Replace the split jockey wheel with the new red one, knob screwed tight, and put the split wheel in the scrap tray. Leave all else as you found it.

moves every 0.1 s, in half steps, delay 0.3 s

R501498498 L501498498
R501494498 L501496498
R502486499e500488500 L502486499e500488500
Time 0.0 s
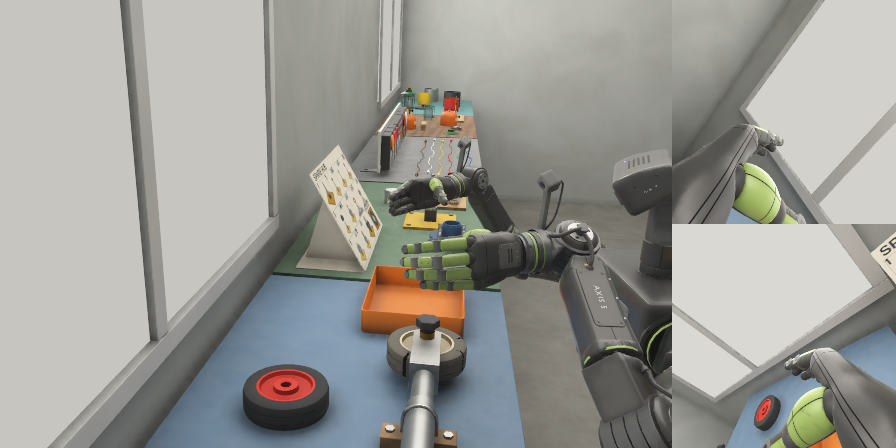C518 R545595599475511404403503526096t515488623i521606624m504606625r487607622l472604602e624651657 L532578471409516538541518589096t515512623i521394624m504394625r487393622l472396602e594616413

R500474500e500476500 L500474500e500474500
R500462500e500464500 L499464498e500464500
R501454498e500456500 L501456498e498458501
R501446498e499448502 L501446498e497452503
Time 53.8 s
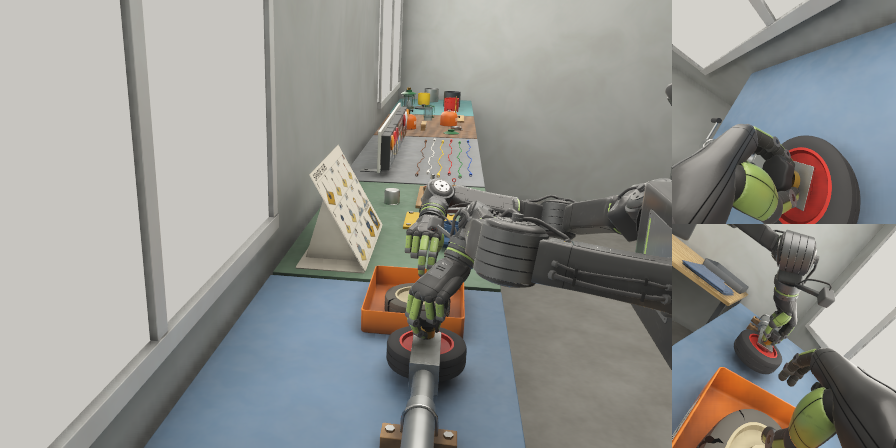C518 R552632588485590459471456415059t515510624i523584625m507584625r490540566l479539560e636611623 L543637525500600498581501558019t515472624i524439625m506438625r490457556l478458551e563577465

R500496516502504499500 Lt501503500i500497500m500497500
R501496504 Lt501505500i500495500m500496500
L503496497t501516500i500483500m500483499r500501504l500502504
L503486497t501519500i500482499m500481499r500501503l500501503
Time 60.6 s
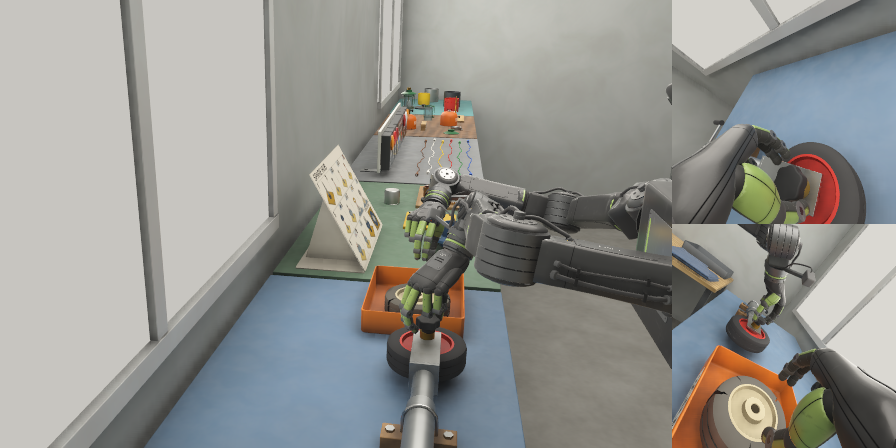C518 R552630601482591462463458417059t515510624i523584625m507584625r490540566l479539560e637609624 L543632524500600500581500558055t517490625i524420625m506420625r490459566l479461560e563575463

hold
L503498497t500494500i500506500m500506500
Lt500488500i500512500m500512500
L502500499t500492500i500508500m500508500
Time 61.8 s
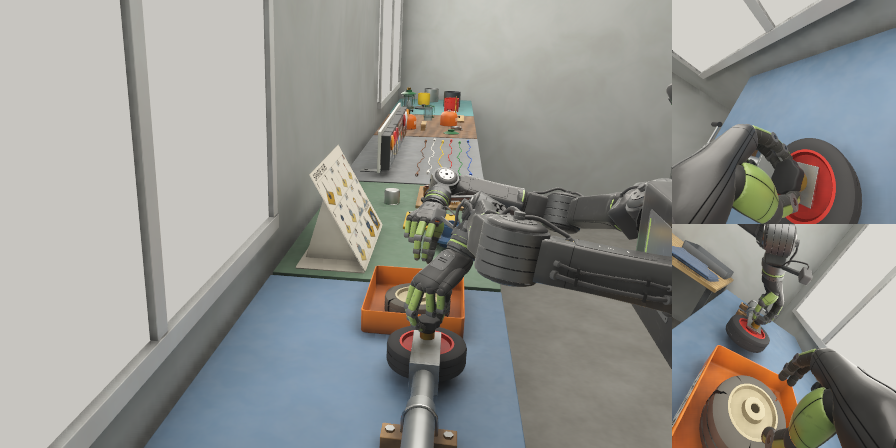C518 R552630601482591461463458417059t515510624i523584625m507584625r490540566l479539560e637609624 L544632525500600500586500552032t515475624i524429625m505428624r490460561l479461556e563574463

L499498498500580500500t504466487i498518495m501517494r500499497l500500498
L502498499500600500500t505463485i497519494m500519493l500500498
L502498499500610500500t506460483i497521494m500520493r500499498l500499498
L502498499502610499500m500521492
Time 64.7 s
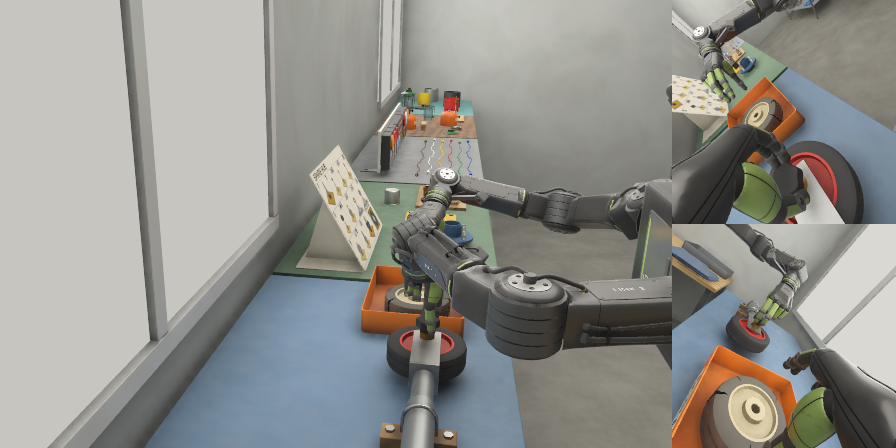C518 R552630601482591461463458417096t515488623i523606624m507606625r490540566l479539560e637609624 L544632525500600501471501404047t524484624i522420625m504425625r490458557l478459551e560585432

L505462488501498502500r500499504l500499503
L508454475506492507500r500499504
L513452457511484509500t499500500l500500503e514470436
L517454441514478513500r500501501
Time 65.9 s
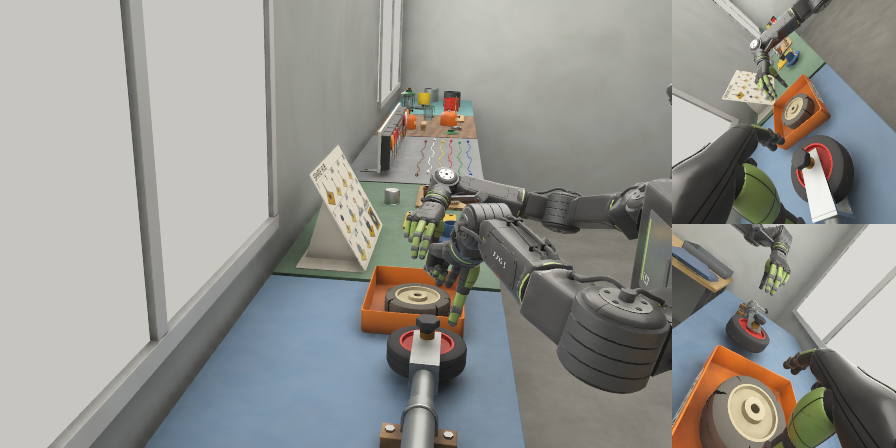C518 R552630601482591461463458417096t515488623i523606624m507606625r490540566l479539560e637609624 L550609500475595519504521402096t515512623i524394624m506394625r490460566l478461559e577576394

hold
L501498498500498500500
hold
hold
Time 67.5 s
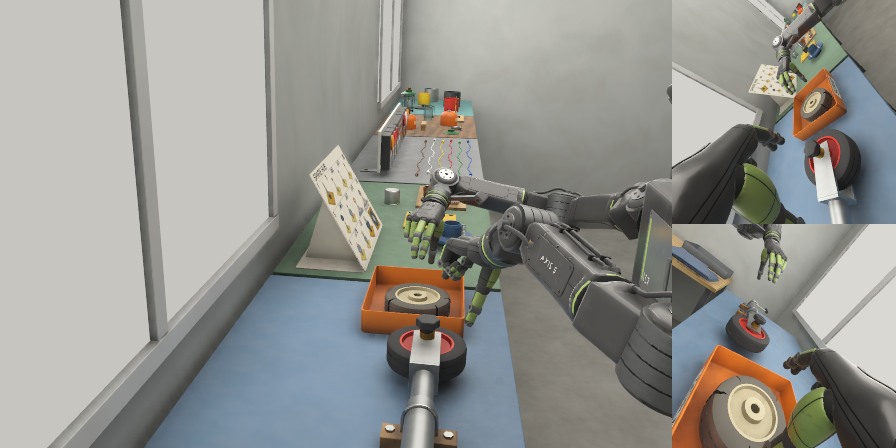C518 R552630601482591461463458417096t515488623i523606624m507606625r490540566l479539560e637609624 L552606494469593521511525404096t515512623i524394624m506394625r490460566l478461559e583575387

done
